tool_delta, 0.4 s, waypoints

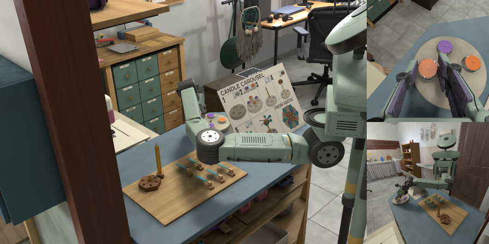R 10 800 1616, 16 76 62, 97 0 -25, 36. Base. Camera 883, -3 46 89, 100 7 0

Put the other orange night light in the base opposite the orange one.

R491500512499500499487 B500500500
